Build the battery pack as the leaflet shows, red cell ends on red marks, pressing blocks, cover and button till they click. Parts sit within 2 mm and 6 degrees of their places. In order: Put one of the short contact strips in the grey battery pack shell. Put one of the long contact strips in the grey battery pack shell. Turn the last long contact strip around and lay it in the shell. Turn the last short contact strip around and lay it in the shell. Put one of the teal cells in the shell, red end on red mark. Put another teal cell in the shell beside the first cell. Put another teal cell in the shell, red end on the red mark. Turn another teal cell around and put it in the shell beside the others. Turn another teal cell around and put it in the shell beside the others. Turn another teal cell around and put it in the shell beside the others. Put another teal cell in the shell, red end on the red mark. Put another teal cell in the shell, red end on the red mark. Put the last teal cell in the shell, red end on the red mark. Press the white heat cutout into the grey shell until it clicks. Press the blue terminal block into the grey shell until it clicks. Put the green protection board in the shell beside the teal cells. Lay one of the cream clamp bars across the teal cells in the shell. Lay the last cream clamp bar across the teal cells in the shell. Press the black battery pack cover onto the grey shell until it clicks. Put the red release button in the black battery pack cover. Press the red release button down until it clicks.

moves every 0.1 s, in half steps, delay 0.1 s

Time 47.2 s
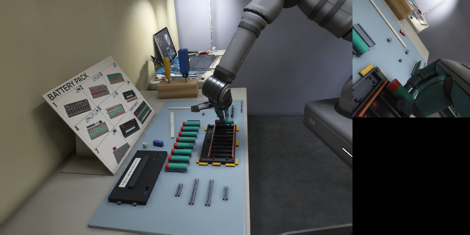C527 R528609450514598513521485597013t513525604i518551605m503551606e569508432

R498502501499500498500
R499506503497500495500
R497508504
R495506503
R494506501
R497508499502500504500
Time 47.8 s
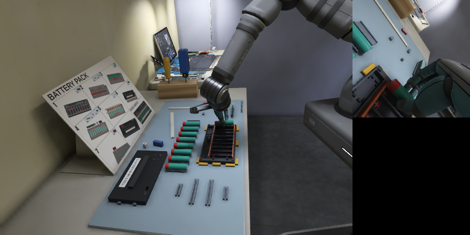C527 R527610451517598511520485597013t513525604i518551605m503551606e568510432

R500508500502500508500
R504510500503500514500
R504508500503500514500
R504508500504500512500
R504504498501500506500
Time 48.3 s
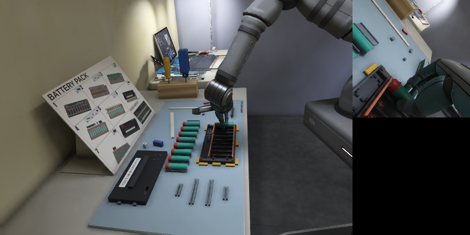C527 R527612451509599514522485596013t513525604i518551605m503551606e568509432

hold
hold
hold
Rt501510497i499495498m500496498
Rt500503499i500498499m500499499
Rt500499500i500501500m500501500
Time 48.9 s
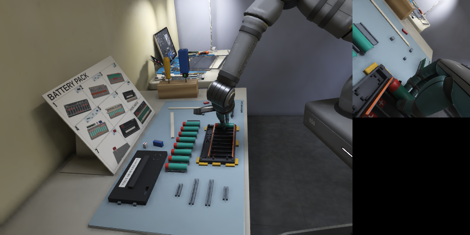C527 R527613451508599514522485596014t513525604i518552605m503551605e568509432

Rt500499500
Rt500498500i500502500m500502500
Rt500498500i500502500m500503500
Rt500497500i500503500m500504500
Rt500499500i500503500m500504500
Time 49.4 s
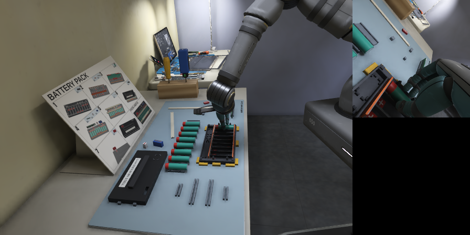C527 R527613451508599514522485596019t513522605i518554605m503554606e568509432

hold
hold
hold
hold
R500486500
R495472503
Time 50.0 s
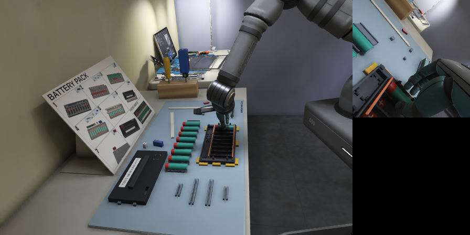C527 R527612450508599514522485596023t513521605i518556605m503558606e568509432

R467460515498500501500
R435462528495500503500
R406474541491500505500
R395488545488500507500e480546522
R393498546486500508500
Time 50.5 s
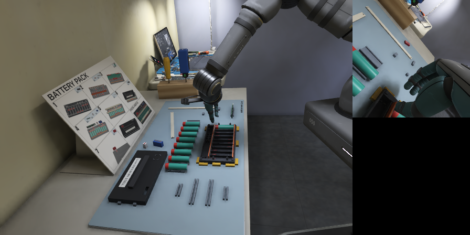C527 R514606456506599509522490597023t513521605i518556605m503558606e567511433

R401502544485500510500
R427508534489498508500
R455512522490498507500
R478512509
R491506505497500504500
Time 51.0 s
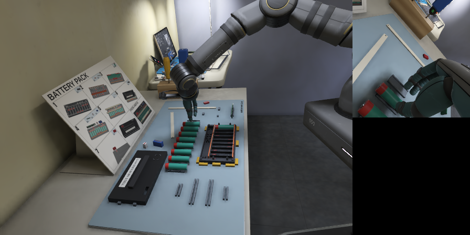C527 R499607462501600500522499598023t513521605i518556605m503558606e563521436

hold
hold
hold
R500518500
R500534500
R500540500
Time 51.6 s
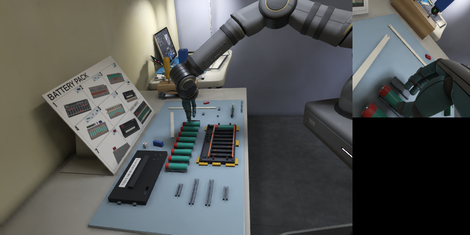C527 R499609463500600500522500598023t513521605i518556605m503558606e563522436

R500532500t500504500i500498501m500497500
Rt500506500i500496501m500494500
R501508502i500495500
Rt499505500i500493500m500494500
Rt500501499i500496499m500499499
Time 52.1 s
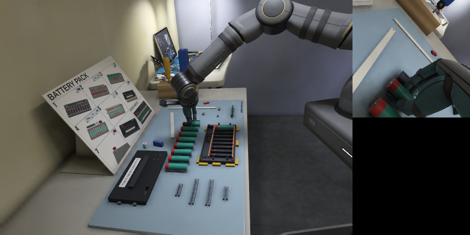C527 R499614463500600500522500598016t513525605i518553606m503553606e562525436

Rt500506498i500496499m500498499
Rt501512496i499494497m501497498
Rt501515495i499492497m501496498
Rt501514496
hold
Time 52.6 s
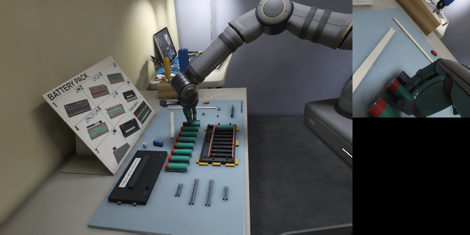C527 R499615463500600500522500598013t513526604i517552605m504552605e562525436

hold
R498484501
R502468499
R518454488504498498500
R539450475506498494500
